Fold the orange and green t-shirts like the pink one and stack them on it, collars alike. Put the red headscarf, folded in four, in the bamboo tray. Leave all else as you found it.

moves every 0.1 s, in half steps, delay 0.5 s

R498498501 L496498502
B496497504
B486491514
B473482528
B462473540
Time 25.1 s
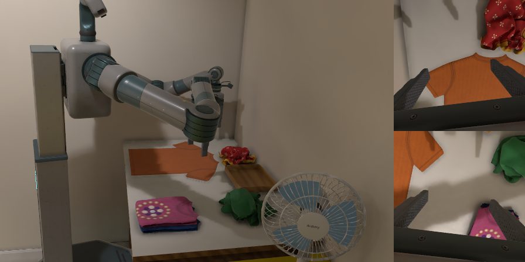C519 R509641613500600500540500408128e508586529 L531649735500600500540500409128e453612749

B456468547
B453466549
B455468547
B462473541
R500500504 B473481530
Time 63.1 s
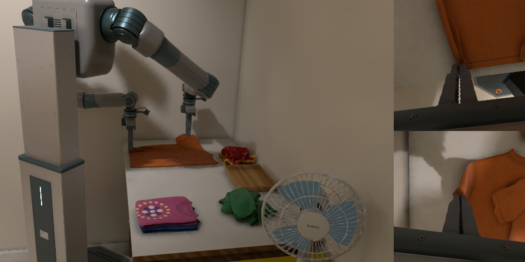C519 R499669739500600503521503402003e515582657 L424683713499600503521503402004e339617713

R511504433 L502498479504500498500
R510514436503500501500 L502500481
R509522437 L501502482502500499500
R510528440 L501504484503500501500
R509532448503500501500 L500506487
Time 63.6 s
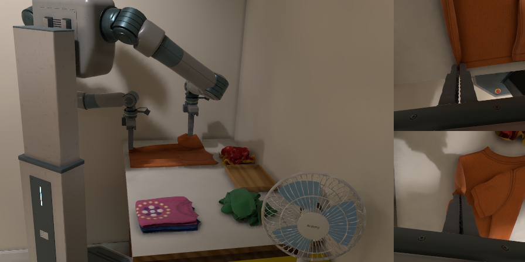C519 R503665723500600505521505402003e525579640 L425682709499600505521505402004e341618711

R508534455 L501506488
R506538460 L499506489502500499500
R505538467 L499506489502500499500
R504538470502500499500 L499506492503500501500
R503536477 L499506494
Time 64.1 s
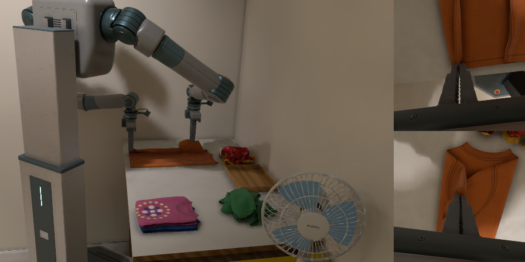C519 R505670710499600506521506402003e529579627 L426683705499600507521507402004e342619709

R502536479 L500506496
R500532487503500501500 L498506496502500499500
R500528491 L498504496
R498518495
hold
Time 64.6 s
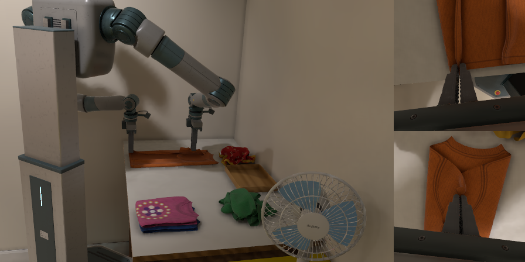C519 R507678703499600508521508403003e528581620 L426684703498600508521508402004e343620707

hold
hold
hold
hold
hold
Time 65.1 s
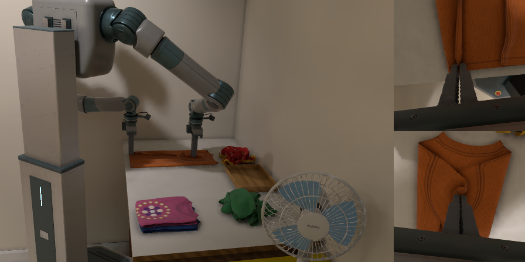C519 R507684701498600509521509403003e527583619 L427685703498600509521509403004e343620707

R500496500
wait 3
R498498496497500499500 L499500494498500501500
R499498492495500498500 L499500487496500500500
R499498489493500499500 L501500484495500498500
R500498487493500499500 L501498484495500498500
R500498487493500499500 L500498485493500499500
R499498487492500497500 L500498485493500499500
R499498489492500497500 L500498487492500497500
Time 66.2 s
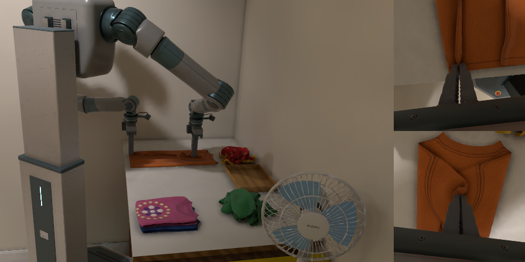C519 R508684701499600508521508403003e527583619 L427685702498600508521508402004e343620706

R500498491492500497510 L501500488492500497510
R499498492490500498507 L500498491490500498505
R498498495488500499507 L499498494488500497513
R498498495488500497500 L499498494488500497500
R500498496488500497517 L498500495488500497511
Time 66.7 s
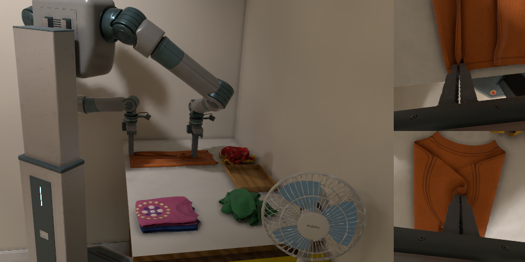C519 R508684698500600503521503402003e527583621 L427685699499600503521503402004e343620705

R499498494485500496500 L499500494486500498500
R499496494485500496527 L499498494485500496510
R498496495485500496500 L500498496485500496500
R499496494488500497500 L499498494488500497500
R499498489490500498500 L499500492
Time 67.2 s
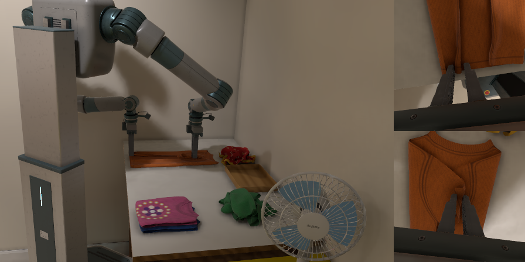C519 R508684697501600495521495402013e526583625 L428685697501600495521495402029e342620705

R500500487 L499500487
R500498485 L500498485
R501498482 L501498484499500498500
R500498480 L502498481
R502498479 L502500479
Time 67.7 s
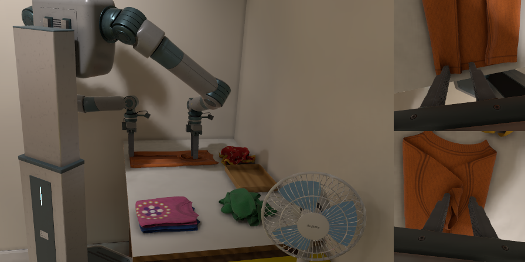C519 R509684696504599485521484403040e525584630 L428685696503599484520484403040e341620706

R503498477 L503498477
R504498474 L503498477
R503498472 L503498477
R505498472 L503498477
R505498472 L503498477
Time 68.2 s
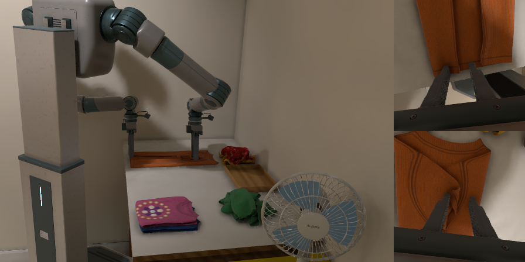C519 R509684692504598483521483404040e526583628 L429686693504599483520483404040e341621704

R505498472 L503498477
R503498472 L503498477
R504496470 L503498477501500502500
R504490470507500501500 L501494478505500502500
R504484470512500503500 L502488479512500503500
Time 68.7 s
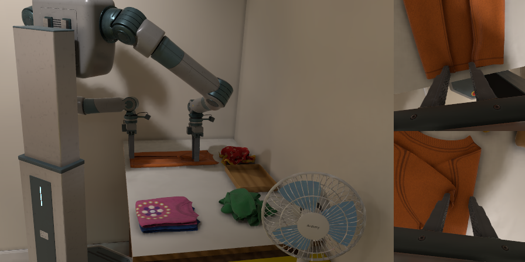C519 R511684687504598483521483404040e528582623 L430685688504599483520483404040e342622702

R507472466517500503500 L502476479517500503500
R504462465520500504500 L502466479519500502500
R504452465520500504500 L502458481519500502500e528498494
R503450468518500505500 L501458482517500503500
R503464477512500503500 L499470489512500503500
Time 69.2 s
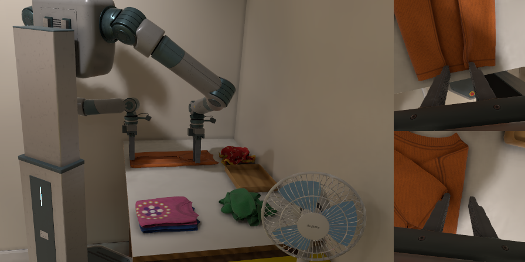C519 R512684680504599485521485403040e530579615 L431685683503599485520485403040e344623699

hold
R498494496 L497494499503500501500
L498498501
hold
R497498499
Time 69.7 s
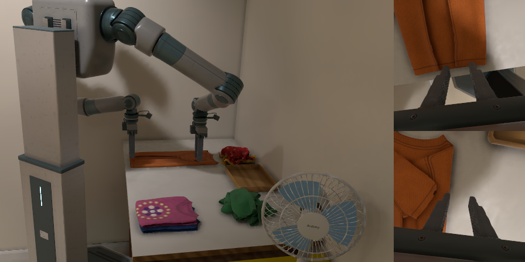C519 R513675673501600499521499402040e535570600 L432678679501600498521498402040e349623697

R496498502 L497498499
R494498505 L494498501 B500499498
R490498511500498500500 L489498505500498500500 B500498496
R488498517 L486500508500496500500 B499497494
R485498520500496500500 L485500511 B499496492
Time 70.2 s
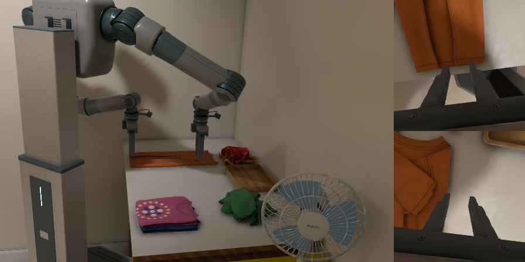C519 R514674672500600500521500402040e536570599 L432677679500600500521500402040e349623697

R480498524500496500500 L482498513500496500500 B499495490
R478498530499494498500 L476498515500494500500 B499495488
R475498538500494500500 L473500519500494500500 B499494487
R473498541500492500500 L471500522500492500500 B499493486
R472498544500492500500 L469498523500492500500 B499493485
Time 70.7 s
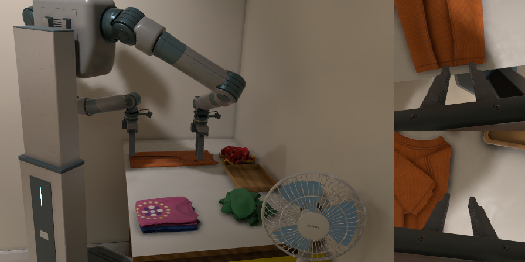C519 R514674672500600500521500402040e535570598 L432677679500600500521500402040e350623697

R469498547500492500500 L467498524500492500500 B499492483
R466496551500492500500 L464498527500492500500 B499491481
R463498554500492500500 L461500531500492500500 B498491480
R460500558502490499500 L459500532500490500500 B498491479
R458498563501490497500 L458498532500490500500 B498490478
